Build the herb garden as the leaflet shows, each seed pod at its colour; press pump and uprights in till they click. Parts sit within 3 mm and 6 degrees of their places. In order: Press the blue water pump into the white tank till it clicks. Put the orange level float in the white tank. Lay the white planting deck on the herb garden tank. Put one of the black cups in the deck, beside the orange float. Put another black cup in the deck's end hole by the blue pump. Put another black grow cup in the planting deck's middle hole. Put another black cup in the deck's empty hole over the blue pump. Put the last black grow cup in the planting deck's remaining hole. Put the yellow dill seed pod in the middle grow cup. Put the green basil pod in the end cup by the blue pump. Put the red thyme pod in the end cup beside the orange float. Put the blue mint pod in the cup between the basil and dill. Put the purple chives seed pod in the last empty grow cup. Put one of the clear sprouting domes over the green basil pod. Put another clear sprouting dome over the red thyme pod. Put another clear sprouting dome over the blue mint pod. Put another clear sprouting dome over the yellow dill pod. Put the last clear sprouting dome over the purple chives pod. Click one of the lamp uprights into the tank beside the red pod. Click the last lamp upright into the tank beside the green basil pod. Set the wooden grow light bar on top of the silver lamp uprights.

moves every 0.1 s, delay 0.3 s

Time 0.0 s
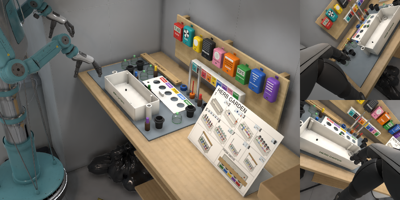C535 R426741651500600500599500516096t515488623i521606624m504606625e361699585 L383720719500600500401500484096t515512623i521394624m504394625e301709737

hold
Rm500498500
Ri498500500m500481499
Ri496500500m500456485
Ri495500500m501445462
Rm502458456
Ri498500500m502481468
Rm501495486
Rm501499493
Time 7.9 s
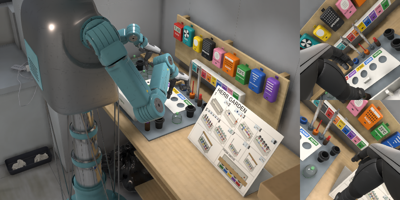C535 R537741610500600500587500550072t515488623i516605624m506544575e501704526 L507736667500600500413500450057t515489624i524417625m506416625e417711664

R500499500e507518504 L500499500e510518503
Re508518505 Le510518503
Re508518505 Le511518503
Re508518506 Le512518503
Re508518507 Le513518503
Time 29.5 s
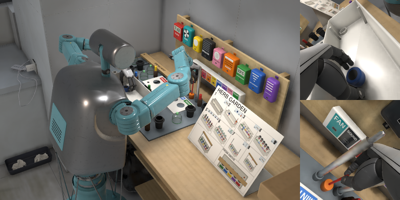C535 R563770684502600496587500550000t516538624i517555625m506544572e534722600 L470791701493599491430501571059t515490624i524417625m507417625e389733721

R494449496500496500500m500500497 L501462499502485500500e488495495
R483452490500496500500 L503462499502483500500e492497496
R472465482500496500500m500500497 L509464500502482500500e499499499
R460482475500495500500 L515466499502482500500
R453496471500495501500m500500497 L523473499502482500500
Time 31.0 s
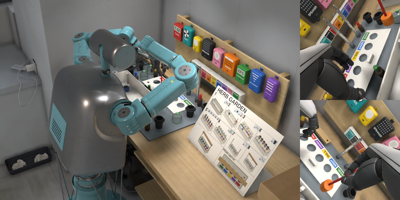C535 R514743655503600498575499566000t516539624i516555625m507545563e540702583 L501762700499600498400499497059t515490624i524417625m507417625e416734728

R497540499 L510503500
R499525500
R499511500
R499503500
hold
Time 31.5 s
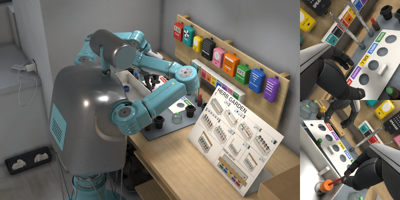C535 R506762650503600498571499570000t516539624i516555625m507545563e542710586 L513764699500600500401500483058t515490624i524417625m507417625e426734728

R500500500
R500500500500500499500
R500501500502500497500
R500502499504500496500
R500506499503500497500
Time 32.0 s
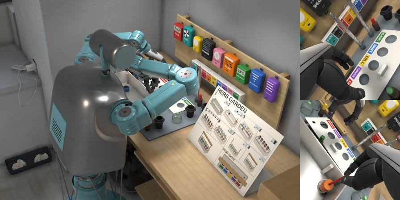C535 R505764650503600498571500570000t516539624i516555625m507545563e542710586 L512763699500600500401500483058t515490624i524417625m507417625e425734728

R500511499501500498500
R500512500
R500509500
hold
hold
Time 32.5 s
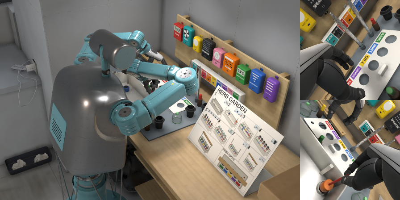C535 R505767650508600501571493570000t516539624i516555625m507545563e542711587 L512764699500600500401500483058t515490624i524417625m507417625e425734728

R500500500
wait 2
R500501500t501505499i501495499 Lt500493500i500506500m500505500
Rt500499500i500499500 Lt500488500i500511500m500511500
R500501500i500501500 Lt500488500i500512500m500512500
Rt500498500i500502500 Lt500489500i500512500m500511500
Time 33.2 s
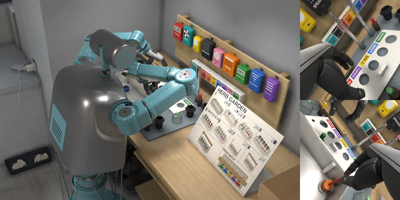C535 R506769650508600501571493570000t516538624i516555625m507545563e542712588 L512764699500600500401500483056t515489624i524418625m507418625e425734728

Rt500498500 Lt500491500i500505500m500509500
Rt500497500i499503500 Lt500496500i500505500m500504500
Rt500492500i499509500m500499504 Lt500498500i500503500m500504500
R500498500t500491500i499510500 Lt500501500i500501500m500500501
R501488500m500499508 Lt500496499i500502499m500502499
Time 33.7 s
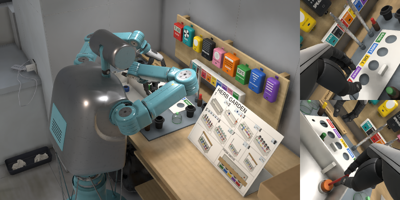C535 R506769650508600501571493570001t515535624i516557626m507545563e542712588 L512764699500600500401500483026t515474624i524432625m507433625e425734728

R504477500m500500505 L501501499500499500500t500499500i500501500m500501500
R514468498500500501500i500502500m500501504e505484482 L504507494500496500500t500499500
R526468496t500499500m500500502e510486473 L507515488501491500500t500497500i500502500m500502500
R539482494500500502500m500500502e516498467 L510522482501487500500t500499500i500501500m500500501
R547502494499500502500m500500502e520510465 L512525480500484500500t500498500i500501500m500501500
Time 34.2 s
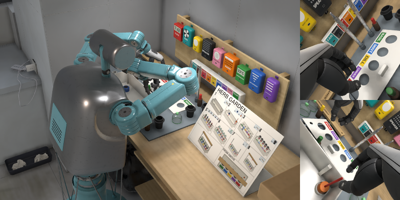C535 R508761650507600501571494570014t515527624i515567626m507544571e542708584 L513765698500600500402500481022t515472624i524435625m507435625e427735728

R550517493499500502500m500500502 L512528480500483500500t500501500i500499500m500499500
R548523493500500502500 L511528482500484500500
R547525493500500502500 L508526486500489500500
R547526494500500502500 L506522491500494500500
R546526494500500502500 L503513496
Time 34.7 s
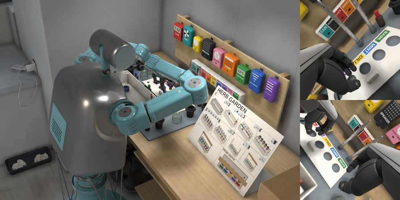C535 R531762646504600501571497570015t515526624i515568626m507544573e551713567 L518778689500600500410500456020t515471624i524436625m507436625e441740725

R543524494
R535520495500500501500
R526515496 L499500500
R514507498e501501494
R505502499
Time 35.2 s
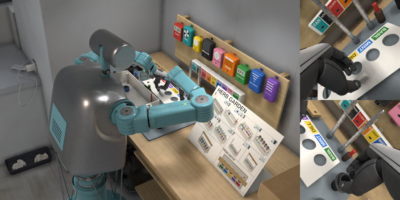C535 R553774643500600500571500570015t515526624i515568626m507544573e556724554 L520784686500600500413500451021t515471624i524435625m507435625e444744724

R500500500
hold
hold
hold
hold
Rt500496501i500505501m499500505
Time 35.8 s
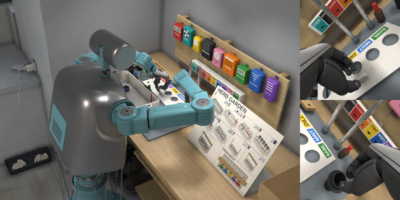C535 R557776642500600500571500570015t515526624i515568626m507544573e556725553 L520784686500600500413500451021t515471624i524435625m507435625e444744724

Rt500484502i500518502m499502521
Rt500472501i503527501m498522542
Rt500468498i507529498m497554545
Rt500476497i508521497m500554529
Rm502541509
Rm503519500
hold
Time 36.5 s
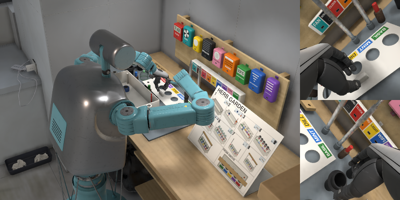C535 R557776642500600500571500570076t515496625i520599626m504577623e556725553 L520784686500600500413500451021t515471624i524435625m507435625e444744724

L500501500
L500508500
L500515499
L500518499
L501516499
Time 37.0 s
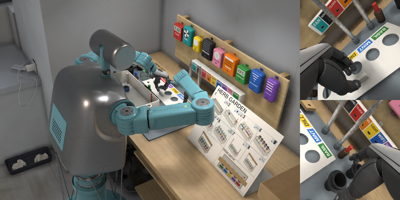C535 R557776642500600500571500570096t515488623i524604625m507606625e556725553 L520784686500600500413500451021t515471624i524435625m507435625e444744724

L501510500
hold
hold
hold
Lt500496500i500504500m500505500
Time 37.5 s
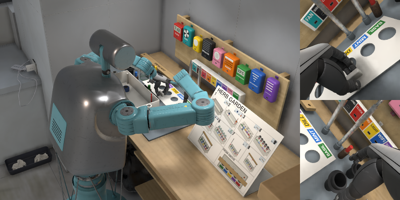C535 R557776642500600500571500570096t515488623i524604625m507606625e556725553 L520791686500600500413500451021t515471624i524435625m507435625e444748723

hold
Li500504500m500505500
Lt500497500i500504500m500505500
Lt500497500i500504500m500505500
Li500504500m500501500
Lt500502500i500505500
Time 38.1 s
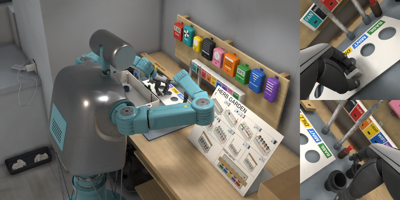C535 R557776642500600500571500570096t515488623i524604625m507606625e556725553 L520791686500600500413500451012t515467624i524440625m507441625e444748723

Lt500499500i499500500m500502499
Lt502479493i498509496m499511495
Lt505460480i496517491m498520489
Lt508451468i495524487m498525485
L500500500m498524484
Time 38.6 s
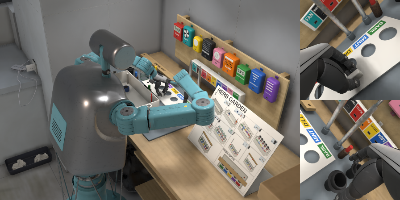C535 R557776642500600500571500570096t515488623i524604625m507606625e556725553 L520791686500600500413500451008t515466624i523443625m507443625e444748723

Li496524487m497525484
hold
hold
Lt509454469
hold
hold
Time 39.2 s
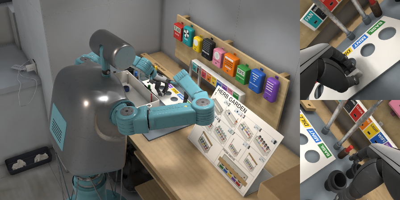C535 R557776642500600500571500570096t515488623i524604625m507606625e556725553 L520791686500600500413500451005t516464624i523444625m507444625e444748723

Lt508454469
hold
Lt507454469
hold
hold
hold
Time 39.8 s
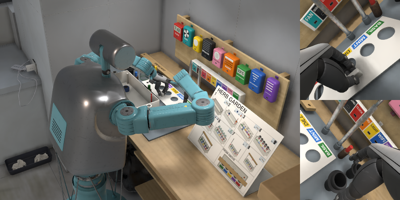C535 R557776642500600500571500570096t515488623i524604625m507606625e556725553 L520791686500600500413500451005t516464624i523444625m507444625e443748723

Rt500509501i500495500m500494500 L500492500
Rt500515501i500489500m500489500 L500482500e502488501
Rt500515501i500490500m500488500 L500469499e503482502
Rt500512500i500494499m500488500 L500459500e505479501
Rt500505500i501493499m500488500 L499453500e505478501
Rt500506500i500491500m500495500 L498452501e503477501
Ri500496500m500495500 L493453504500503500500e496477502
